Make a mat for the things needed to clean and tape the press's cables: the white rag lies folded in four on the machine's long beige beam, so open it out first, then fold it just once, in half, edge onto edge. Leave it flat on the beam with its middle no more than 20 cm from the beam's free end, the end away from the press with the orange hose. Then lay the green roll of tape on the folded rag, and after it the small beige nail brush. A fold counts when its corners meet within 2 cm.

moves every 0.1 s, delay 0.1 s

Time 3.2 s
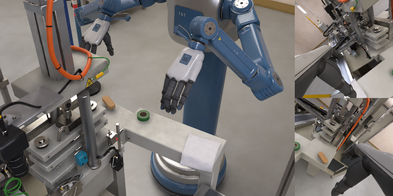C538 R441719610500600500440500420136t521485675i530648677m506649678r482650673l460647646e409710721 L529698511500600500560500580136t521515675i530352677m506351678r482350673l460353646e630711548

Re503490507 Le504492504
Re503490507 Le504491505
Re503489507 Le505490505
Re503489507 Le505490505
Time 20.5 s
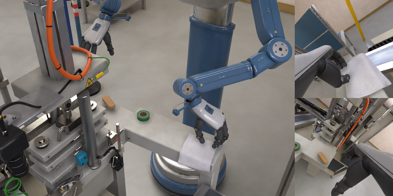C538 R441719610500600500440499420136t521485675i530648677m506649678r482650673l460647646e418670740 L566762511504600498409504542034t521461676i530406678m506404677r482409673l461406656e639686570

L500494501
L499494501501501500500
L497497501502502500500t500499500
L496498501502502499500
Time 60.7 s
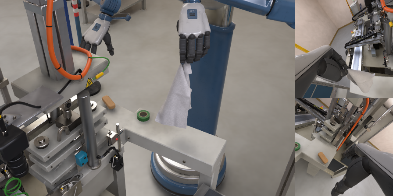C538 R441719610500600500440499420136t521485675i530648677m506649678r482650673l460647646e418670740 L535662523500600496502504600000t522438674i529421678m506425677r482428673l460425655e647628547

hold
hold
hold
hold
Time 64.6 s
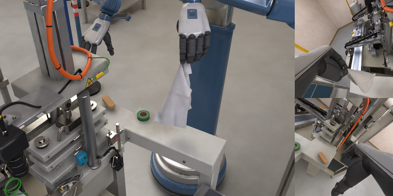C538 R441719610500600500440499420136t521485675i530648677m506649678r482650673l460647646e418670740 L535662523500600496502504600000t522438674i529421678m506425677r482428673l460425655e647628547

hold
Le494509500
Le491519501
Le489526502
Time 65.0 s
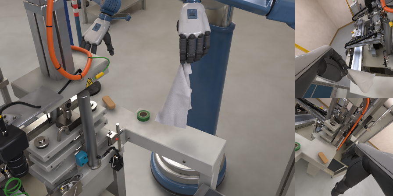C538 R441719610500600500440499420136t521485675i530648677m506649678r482650673l460647646e418670740 L535662523500600496502504600000t522438674i529421678m506425677r482428673l460425655e647629547

Le488526503
Le488525503
L500500502e488524503
L500500502e486525504
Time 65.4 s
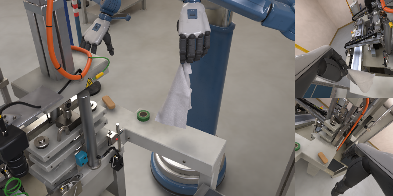C538 R441719610500600500440499420136t521485675i530648677m506649678r482650673l460647646e418670740 L535662523500600497502503600000t522438674i529421678m506425677r482428673l460425655e644639548

Le485525505
hold
hold
hold
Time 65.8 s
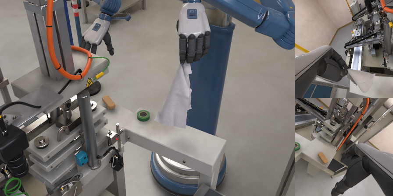C538 R441719610500600500440499420136t521485675i530648677m506649678r482650673l460647646e418670740 L535662523500600497502503600000t522438674i529421678m506425677r482428673l460425655e640648550

hold
hold
hold
hold
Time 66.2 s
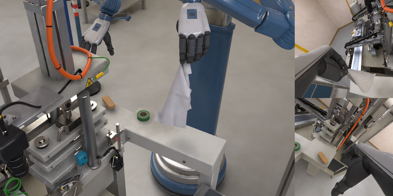C538 R441719610500600500440499420136t521485675i530648677m506649678r482650673l460647646e418670740 L535662523500600496502504600000t522438674i529421678m506425677r482428673l460425655e640648550

hold
hold
hold
hold
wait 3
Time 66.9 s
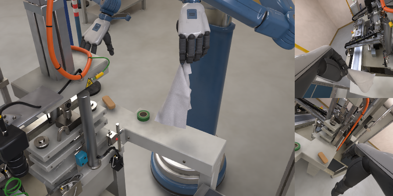C538 R441719610500600500440499420136t521485675i530648677m506649678r482650673l460647646e418670740 L535662523500600496502504600000t522438674i529421678m506425677r482428673l460425655e640648550

hold
hold
hold
hold
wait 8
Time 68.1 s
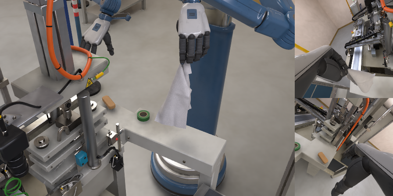C538 R441719610500600500440499420136t521485675i530648677m506649678r482650673l460647646e418670740 L535662523500600496502504600000t522438674i529421678m506425677r482428673l460425655e640648550

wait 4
R513496491496500494500t500501500i500499500m500499500r500499500l500499501 L501498501500504500500
R526494480492499488500t500504501i500496501m500495500r500495500l500497502 L500498501500508500500e508494499
R533493475490499485500t500508501i500493501m500492500r500492500l500494503 L501498500500510500500e514486498
R533493474489499485500t500510501i500491501m500490500r500490500l500493504 L501498499500511501500e517484499
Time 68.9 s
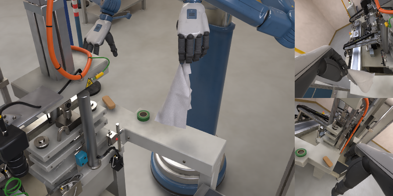C538 R449717604511599493441501419136t521487676i530646678m506646678r482646673l460645647e419672739 L534662523500600496509504600000t522438674i529421678m506425677r482428673l460425655e642646550

R533493474489499485500t500511500i500490500m500489500r500490500l500493504 L501498499500513501500
R532494475489499485500t500510500i500490500m500489500r500489500l500494503 L500499500501514501500e516494502
R532496475489499484500t500510500i500490500m500489500r500489500l501492503 L499499501501515501500
R531497474488499484500t500510500i500490500m500489500r500489500l501491503 L499498500500516501500
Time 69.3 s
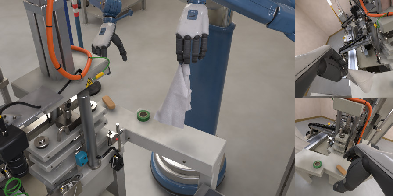C538 R463715592532592479443501418110t521501677i530632678m506632678r482633673l460634652e423679735 L534662522500600497528503596000t522438674i529420678m506425677r482428673l460425655e649641550

R531502473488499484500t500511500i500489500m500489500r500490500l500492502 L499498500500517501500
R530505473489500484500t500511500i500489500m500489500r500490500l500491501e518523489 L499498500500518501500
R529510472489500485500t500511500i500489500m500490500r500489500l500491500e519523489 L499498499500518501500
R529512472489500485500t500510500i500490500m500490500r500489500l500490500 L499498499500517502500
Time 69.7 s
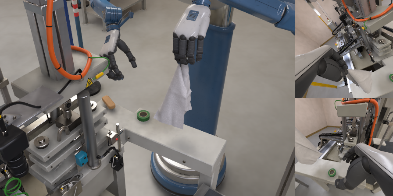C538 R477715579552579468445502416083t522514677i530618678m506618678r482619673l461622655e430687732 L533661521500600497551503586000t522438674i529420678m506425677r482428673l460425655e656640551

R528516472489500485500t500510500i500490500m500489500r500489500l500490500 L499498499500517502500
R527517472488500485500t500509500i500489500m500489500r500489500l500490500 L499498500500518501500
R526519472488500484500t500509500i500489500m500489500r500489500l500490500 L499498500500517501500
R526519472489500485500t500509500i500489500m500489500r500489500l500490500 L498498500501516501500
